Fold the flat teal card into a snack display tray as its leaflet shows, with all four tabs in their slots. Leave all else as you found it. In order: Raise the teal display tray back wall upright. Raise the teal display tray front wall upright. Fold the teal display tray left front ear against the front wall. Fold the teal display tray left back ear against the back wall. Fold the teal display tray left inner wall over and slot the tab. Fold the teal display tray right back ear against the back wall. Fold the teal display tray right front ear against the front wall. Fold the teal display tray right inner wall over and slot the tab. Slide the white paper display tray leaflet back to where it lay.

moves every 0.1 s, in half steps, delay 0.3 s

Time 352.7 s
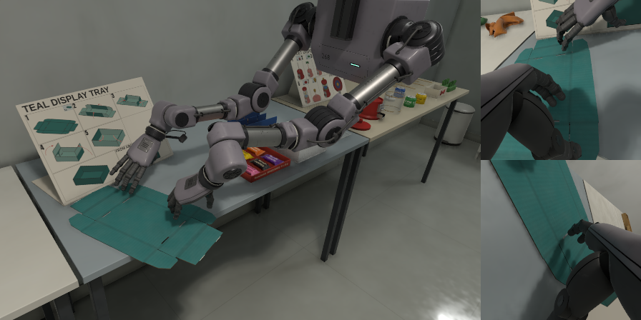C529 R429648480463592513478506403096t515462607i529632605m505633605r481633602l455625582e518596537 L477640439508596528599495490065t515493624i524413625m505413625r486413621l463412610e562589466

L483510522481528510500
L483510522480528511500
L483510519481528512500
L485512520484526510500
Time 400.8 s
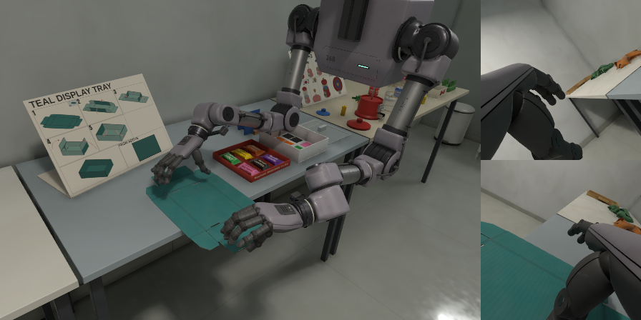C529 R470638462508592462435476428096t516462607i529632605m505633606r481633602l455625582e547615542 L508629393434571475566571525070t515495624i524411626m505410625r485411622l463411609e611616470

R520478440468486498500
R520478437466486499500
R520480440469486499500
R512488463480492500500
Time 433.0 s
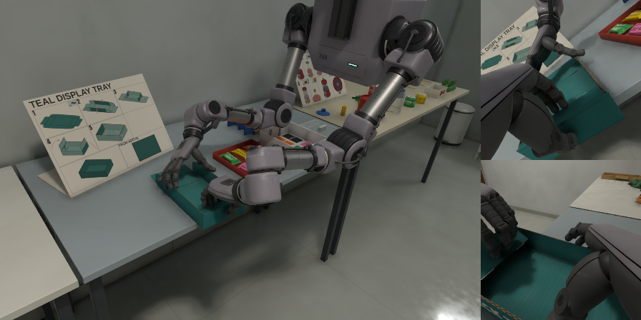C529 R474642470537583458433493426096t516464608i528623611m505628610r482626609l455625581e542614549 L496643442481595523562530428036t515479624i523430625m505427625r487432622l467431609e579604463

L503506500487500490500i500505499m500502500r500503499l500502500
L504508499489500491500t500497500
L503508497490500490500m500501500r500501500l500502500
L503508497489500488500t499498500i500504500m500501500r500501500
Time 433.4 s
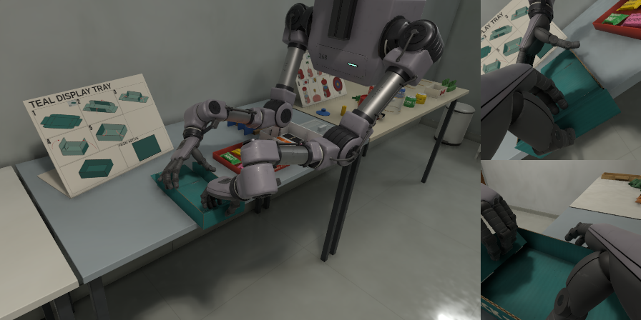C529 R474642470537583458433493426096t516464608i528623611m505628610r482626609l455625581e542614549 L497645441488598514564519425028t516474623i522431625m505430625r487433621l468433609e577603466

L501508499487500490500t500497499m500502500l500502500
L503508500489500491500m500502500
L504508499489500491500t500497500i500503500m500502500l500502500
L504508499492500491500t500498500
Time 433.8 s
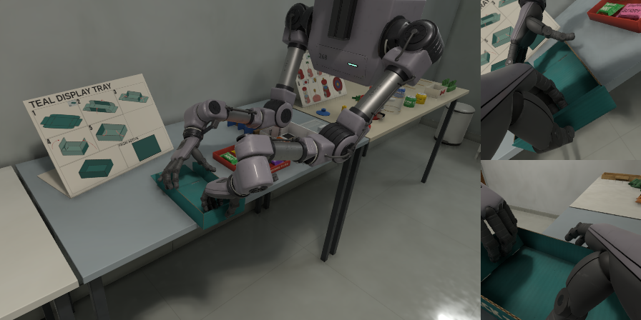C529 R474642470537583458433493426096t516464608i528623611m505628610r482626609l455625581e542614549 L497646440495600506565508424023t515471623i522434625m505431625r488434621l468435609e574602468

Lt500498500i500503499m500502500
Lt500496499i500504499m500502500l500502500
Lt500496499i500504499m500502500
Lt501495499i500505499m500502500
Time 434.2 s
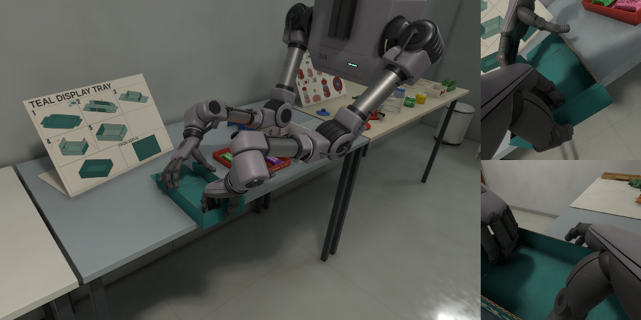C529 R474642470537583458433493426096t516464608i528623611m505628610r482626609l455625581e542614549 L498647440500600500565500424018t515468623i522436625m505434625r488435621l469437609e573601470

Lt501494499i500506499m500502500l500501500
R503500500500500500500 Lt501493498m500503499r500501500l500501500
Lt501492498i499507498m500504499l500502500
Lt501490497i499508498
R500502500 Lt501489497i499509498r500501500
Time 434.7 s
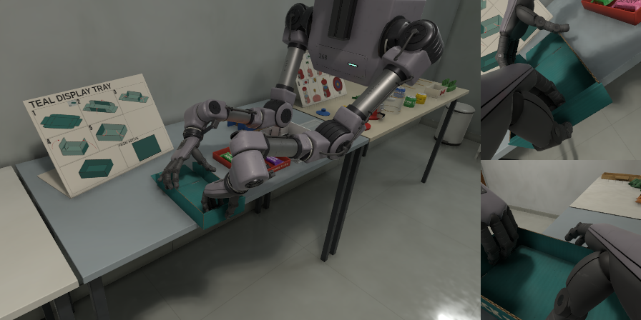C529 R474642470537583458433493426096t516464608i528623611m505628610r482626609l455625581e542614549 L498647440500600500565500424014t515465623i522437625m505436625r488435621l469439609e573601470

Lt501488496i499509497m500504499l500501500
Lt501486496i499510497m500505499r500501500
L501502499507500507500t502485495i499511497r500501500l500501500
L504502496518500516500t502484494i499512496m500505498r500502500l500501500
L506502494526500522500t502482493i499513496m500506498
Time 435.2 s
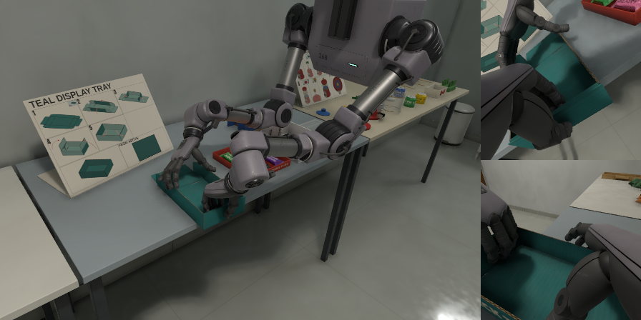C529 R474642470537583458433493426096t516464608i528623611m505628610r482626609l455625581e542614549 L498647440500600501565500424013t515465623i522438625m505437625r488436621l469441609e573601470

L506504494528500523500
L506504494528500523500t502481493i499514495m500507497r500503499l500503499
L504504496528500523500
L503502497521498519500t503481492i499512495m500505498
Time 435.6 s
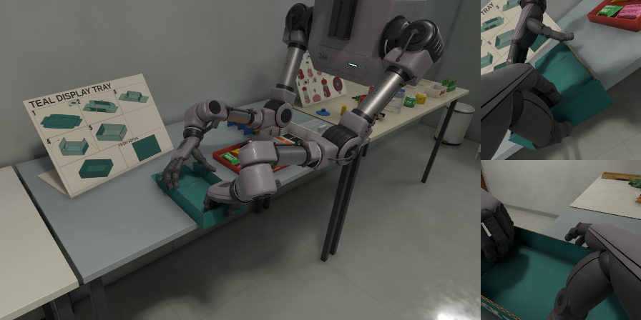C529 R474642470537583458433493426096t516464608i528623611m505628610r482626609l455625581e542614549 L499647439486598516564521426009t515463622i522440625m505439625r488437621l469439610e578603464

L500500500511498512500t503482492r500501500l500505499
L497500503499498499500t503481492i499510496r500501500
L494498503486498488500i499511496
L494498506481498483500t503480491m500503499r500502500
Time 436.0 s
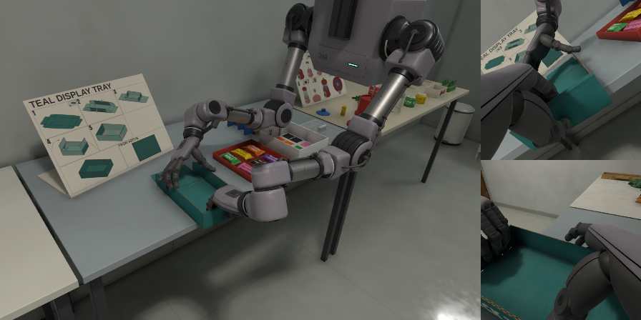C529 R474642470537583458433493426096t515464608i528623611m505628610r482626609l455625581e542614549 L499648439475592530559539430002t515460621i521444624m505442623r488440621l469438610e583604458

L493498507479498481500t503478490i499513495m500505499
L494498506478500480500t503477489i499514494l501505499
L494500506478500480500t504475488i499514494m500505498r500502499
L496500504483500486500t504474488i499515494m500506498r500503499l500504499
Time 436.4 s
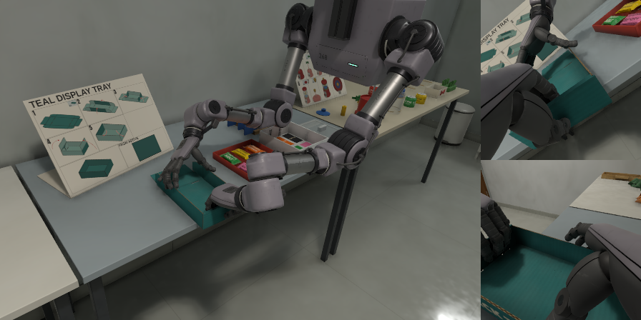C529 R474642470537583458433493426096t515464608i528623611m505628610r482626609l455625581e542614549 L499648439485597518563523426001t515460622i521444624m505443624r488441621l469440609e579603463

Lt504473487i499516494
L500500503t505471485i499516493l500503499
Ll500502499
L499500501500498500500t504474487i499515493l500502500
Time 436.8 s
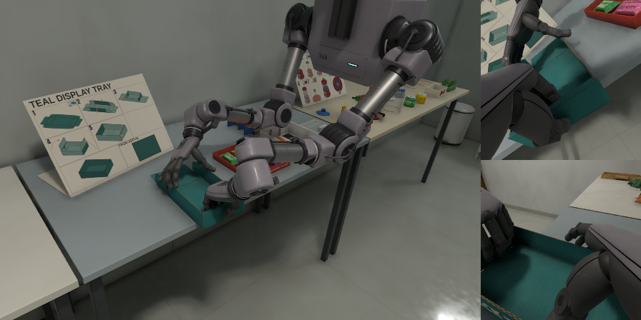C529 R474642470537583458433493427096t515464608i528623611m505628610r482626609l455625581e542614549 L498647439495600507564509424001t515460622i521444625m505443624r488442620l470442609e575602467

Lt502488495i499507497m500502499r500501500l500501500
Lt500500499i500499500m500499500r500499500l500500501
L500498503t500501500l500499500
Li500499500m500499500r500499500
L500496500t500499500i500499500m500499500r500498500l500498499
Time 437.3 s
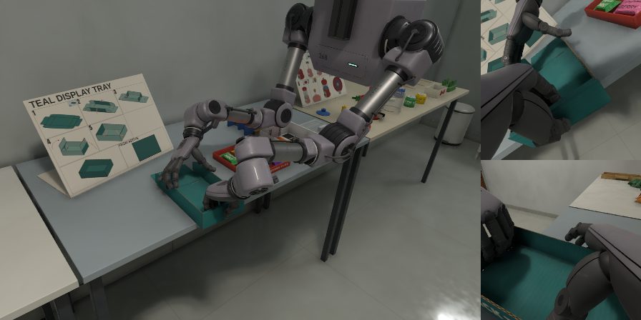C529 R474642470537583458432493427096t515464608i528623611m505628610r482626609l455625581e542614549 L498647439495600507565509424002t515461622i521444624m505443624r488442621l470442609e575602467

L500494500t500500499i500498500m500498500r500497500l499498500
L501478499507500507500t500504499i501494500m500494500r499494500l499494500
L504460496517498514500t500509501i501492501m500492501r499493501l499493500
L507448493521496519500t501509502i501493501
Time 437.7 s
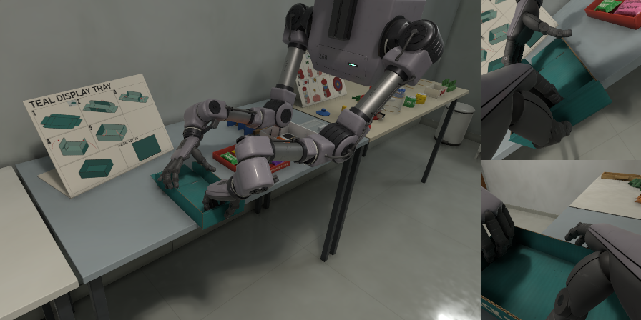C529 R474642470537583458433493426096t515464608i528623611m505628610r482626609l455625581e542614549 L498647440495600507565509425007t515464623i521443625m505442624r488440621l469440609e575602467

L506446494522498520500t501505502
L499460504525498520500
L487478515525498520500
L487498518518500516500l500499501
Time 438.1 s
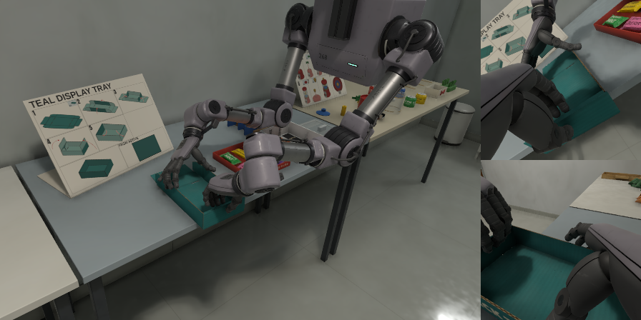C529 R474642470537583458433493426096t515464608i528623611m505628610r482626609l455625581e542614549 L499638439484597518564524427024t515473624i522434625m505434625r487433621l468433609e580604462

L493512510508500509500
L499518504
L500518500501500501500
L501516501t499503500
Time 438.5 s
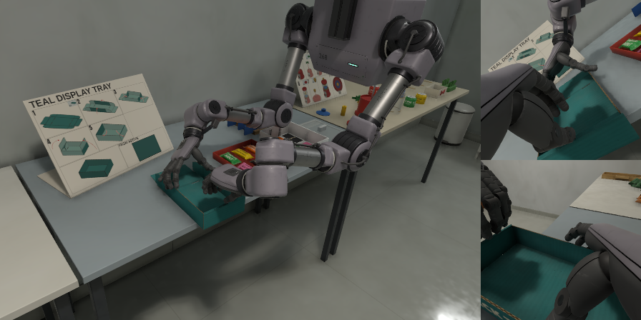C529 R474642470537583458433493426096t515464608i528623611m505628610r482626609l455625581e542614549 L496634443472590532560543433024t515473625i522434626m505434625r487433621l468432609e583605460

L503512500
L503498500499500499500t498508501
L506478497497500497500t498510502
L512482489492502491500t498509502
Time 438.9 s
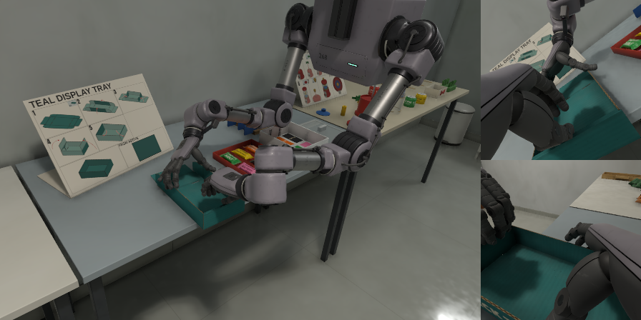C529 R474642470537583458433493426096t515464608i528623611m505628610r482625609l455625581e542614549 L496636443470590533560544433018t516467623i522434626m505434625r487433621l468432610e583605460

L516506479485506487500t500502501
L513530485483512486500t501498500
L506546494486518488500
L499550501490520493500
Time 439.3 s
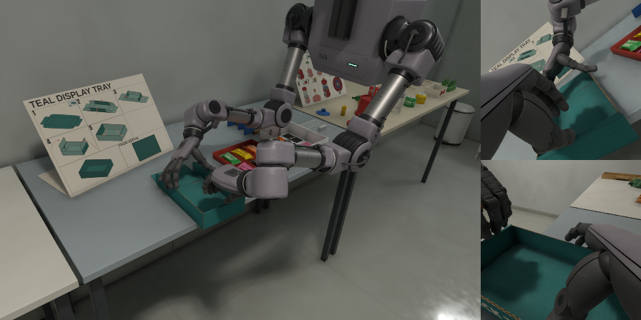C529 R474642470537583458433493426096t515464608i528623611m505628610r482625609l455625581e542614549 L497633441475592529561538431028t514476625i522434626m505434625r487433621l468432610e582604460

L497552503490522493500
L499536501493514496500
L500514500496506499500
hold
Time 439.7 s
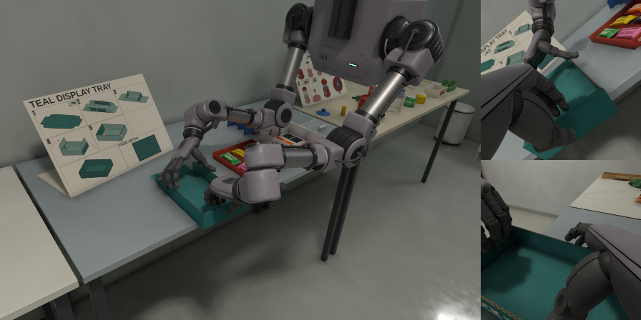C529 R474642470537583458433493426096t515464608i528623611m505628610r482625609l455625581e542614549 L499644439485596522553527420026t515474625i522434626m505434625r487433621l468432610e575599459

hold
hold
hold
hold
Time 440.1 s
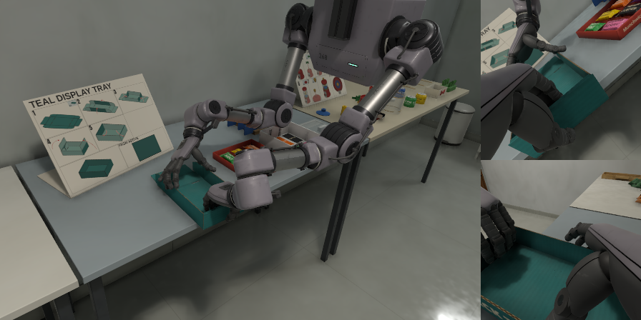C529 R474642470537583458433493426096t516464608i528623611m505628610r482625609l455625582e542614549 L499647439488597520550524417026t515474625i522434626m505434625r487433621l468432610e574598459

L499500501
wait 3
R500500500i500501500 Lt500496500i500503500m500502500r500502500l501504500
Rt499502501i501503498m500500499r500502498 L503500500t500493500i499506500m500505500r500505500l501506500
R500498500t500499499i501507495m500504496r500504496 Ll501506500
R500496500t500498498i501508494m500505495 Lt500494500i499506500m500505500r500505500l501507500
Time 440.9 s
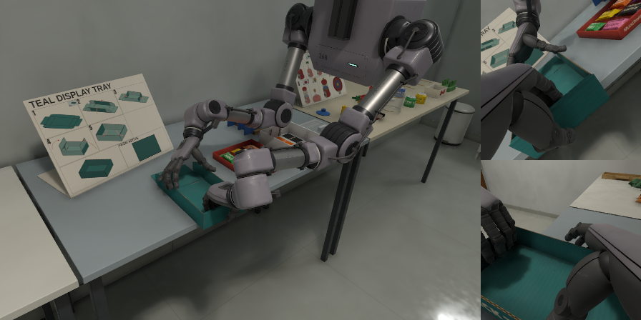C529 R474642470537583458433493426096t516464608i528623611m505628610r482625609l455625582e542614549 L498647439488597520550524417025t515474625i522434626m505434625r487433621l468432610e574598459

R500494500m500504496r499506495 L500500497500498500500t500494500i499506500m500505500r500505500l501507500
R500492500 Lt500494500i499506500m500505500r500505500l501507499
R501486499 Lt500494499i499507499m500505500r500505500l501506499
R501478499 Lt500499499i500502499m500505500r500505500
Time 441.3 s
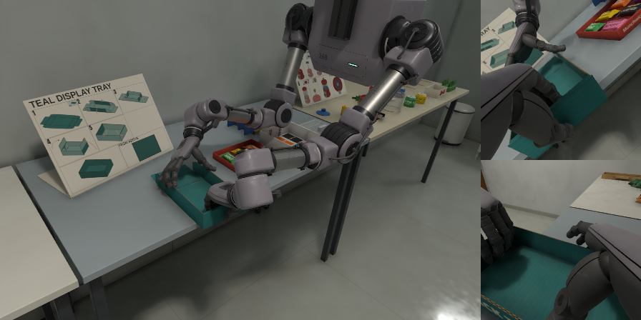C529 R474641470537583458433493426096t515463607i529631606m505632606r481629605l455625582e542614549 L499647439488597520550524417011t515466625i521441626m505440625r488439622l469441610e574598459

R500470500 Lm500505500r500505500
R500468500 Lt501491497i499506498m500501499r501506500l501503500
R500480500 Lt503476491i499513495m500503497r500505500
R500494500 Lt505464483i498519492m500507496
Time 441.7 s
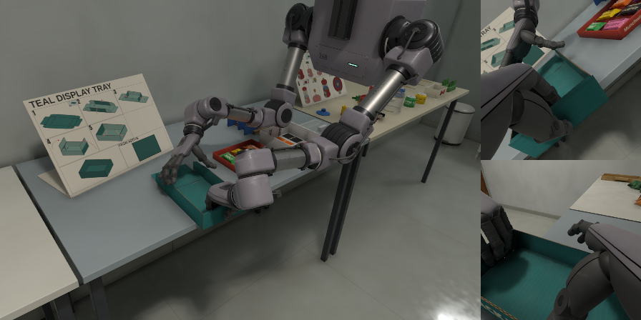C529 R475638470537583458433493427096t515463607i529632605m505633605r481633602l455625582e542614548 L499647439487597520551524417005t515464625i521444626m505446626r489445622l471447609e575598459

Lt505462480i498522490m500509495r500506497
Lr501507496l500502499
R499494499t500501500i500497502m500498502r500498502l500499502 Lt504465481i498524489l500502499
R499466499499498499500t500505503i499493505m500495505r501494505l501496505 Ll500501500
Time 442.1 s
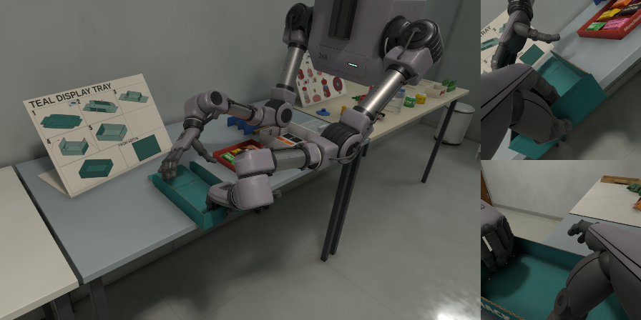C529 R475634470537583458433493426096t515463607i529632605m505633605r481633602l455625582e542614547 L499647439488597520551524417001t515461624i521444626m505446625r489449623l471449609e575598459

R500434500497496497500t499507506i499491508m500492508r501491508l502494508 Lr500505498l499500500
R504420507494494503500t499509508i499490509m500490509r501490509l502492509
R510426516493492510500t500511508i499489509m500489509r501490508l502492507 L500498500
R518454524491488520500t500512506i499489508m500489508r501489508l502491508 L501486501
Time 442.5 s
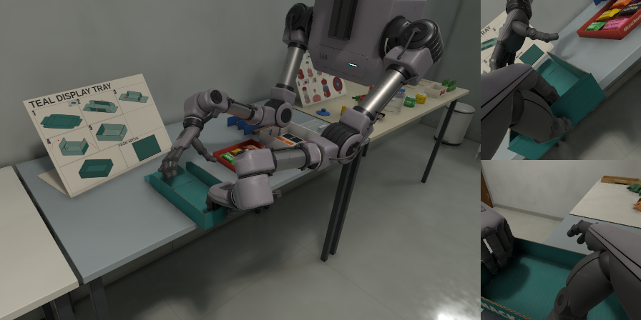C529 R475629470538583458433493426096t516466609i528628608m505630608r481629606l456621587e540613546 L499647439488597520551524417000t515461624i521444626m505447624r489450622l471450609e575598459

R522478532488486525500t500509504i499489507m500489507r501489507l502491507 L503472500500502500500
R525494534487486527500i499489506m500489506r501489506l502491507 L500466494500508500500
R522500534487486527500t500502501i499489505m500489505r501489504l502491506 L499468487500514500500
R521502533487484527500t500503501i499489503m500489502r501489502l502492505 L499478476500524500500
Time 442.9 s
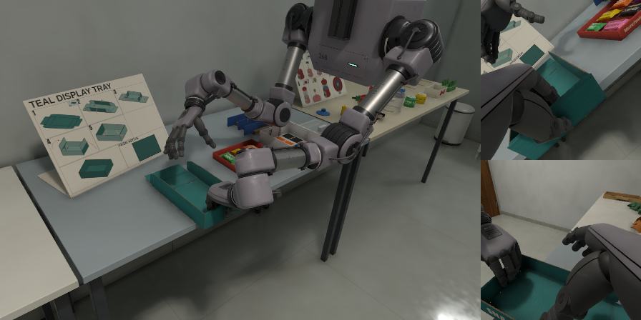C529 R477616474532584455440481422096t515479619i527614620m505616620r483616617l458611597e542614549 L499645439488597520550524417000t515461624i521444626m505446625r489449622l471450609e575598459

R521502533485484525500t500504502i499490501m500489501r501490501l502492504 L501492472500530500500
R522504534485482525500t500504502i499491500m500490500r501490500l502492504 L500496480500522500500
R522504534485482525500t500505502i499492500m500490500r501490500l502492503
R523504536485484525500t500508502i499491500m500490500r501490500l501493503
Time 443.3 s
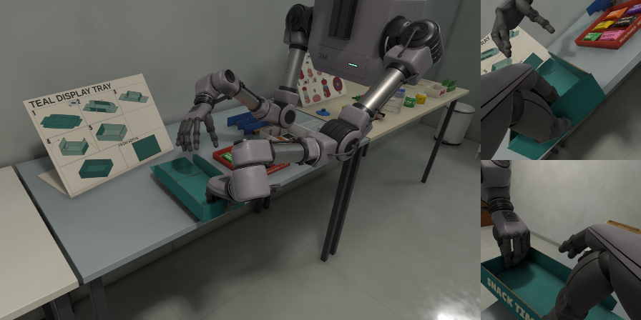C529 R481616481519584450455462419096t515485621i525599626m505601625r484601622l461599605e548619559 L499639436490597522538524411000t515461624i521444626m505446625r489449622l471450609e568589453

R523504536485484525500t500510501i499490500m500489500r501490500l502493502 Lm500508496r501506497l499501500
R522504534485482525500t500510501i499490500m500489500r501490500l502492501 Ll499501500
R522504534485482525500t500509500i499490500m500489500r501489500l502490500 Ll499501500
R521504536485484525500t500510500i500495500m500495500r500495500l502491500 Li498524488l499501500
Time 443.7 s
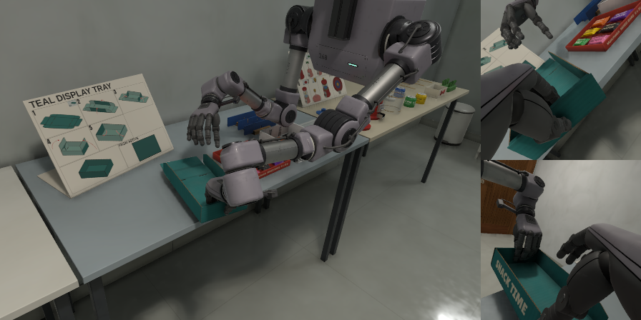C529 R486617488510581443474447420080t515493624i524588626m505588625r486588622l463590609e551622575 L499639434492597522532524408000t515461624i521444626m505446625r489449622l471450609e567586451

R521504533487484524500t500510500i500495500m500495500r500495500l501497500 Ll499501500
R512502519491490514500t500511500i500496500m500496500r500496500l501496500 Ll499501500
R503500506t500511500m500497500 Ll499501500
Rt500501500 Ll499502499
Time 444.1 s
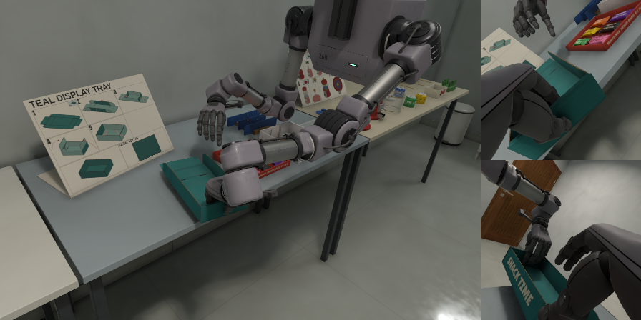C529 R490617496502576435495435424057t515505625i523577626m505577625r487577622l466577610e550621592 L499639434492597522533524408000t515461624i521444626m505446625r489450622l471450609e567586451

R499500499500500500500t500509499i500494499m500497499 Ll499502499
R500500500t500501500i500499500m500499500 Ll498501500
Rt500504500i500501500m500501500 Lt504465482l498500500 B500501499
Rt500502500 Ll498501500 B499509491
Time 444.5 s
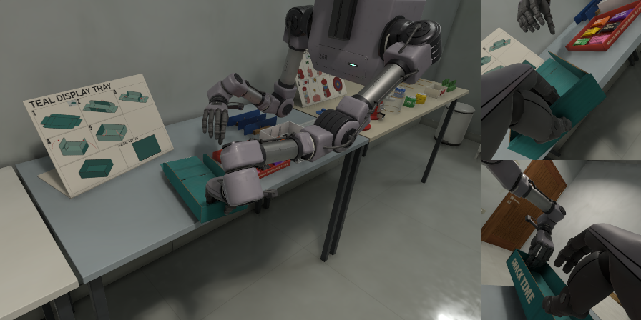C529 R491617497500574433500433426044t515514625i523573625m505574625r487574622l466575609e550621595 L499639434492597522533524408000t515461624i521444626m505447625r489450622l471451609e567586451

Rm500501500 Lm500507497l498501500 B498524478
Ll498501500 B497539464
Ll498501500 B497549456
Ll498502500 B497550454
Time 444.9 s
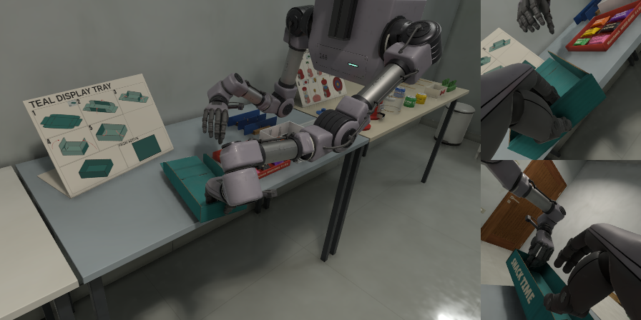C529 R492617498499575433499433425039t515519624i523573625m505574625r487574622l466574609e554621593 L498639435492597523531524408000t515461624i521444626m505447625r489450622l471450609e567586449

Ll498502499 B497545458
Ll498502499 B497532471
Ll498501500 B499516485
Ll498500500
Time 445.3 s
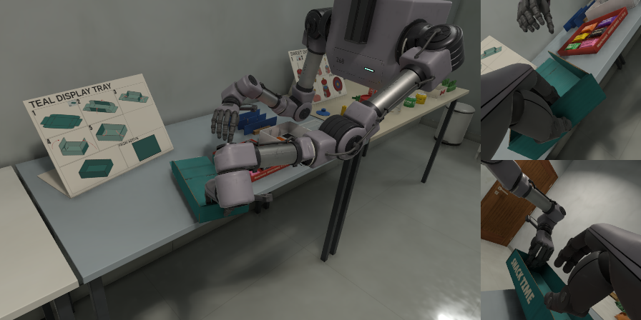C529 R500617495491574434489433426038t516520624i523573625m505574625r487574622l466574609e574621582 L499639432496597523519523405000t515461624i521444626m505447625r489450622l471450609e568586438

Ll498501500
Ll498501500
Ll498501500
Lr501506497l498501500
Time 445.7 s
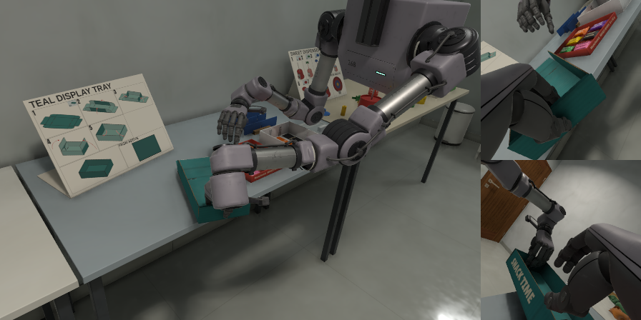C529 R502617495488574434487433427038t516520624i523573625m505574625r487574622l466574609e578621580 L498639431496597523515524404000t515461624i521444626m505447625r489450622l471450609e568586436

Ll498502499
Ll498502499
Ll497501500
Ll497500500
